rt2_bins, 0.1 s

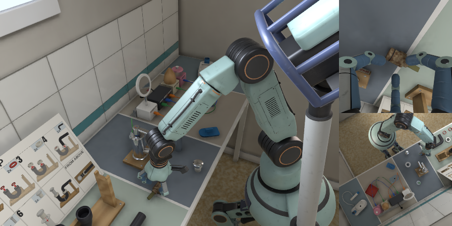R 384 134 35, 12 -12 -99, 40 91 -6, 42, tips 0 -29 133, 26 15 133, -25 14 133. Base. Camera 198 724 855, 17 -77 -62, -98 -19 -3

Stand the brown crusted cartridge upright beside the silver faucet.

0 129 131 129 118 135 127 185 128 128 128 130 129 128 126 128 128 128 128 128
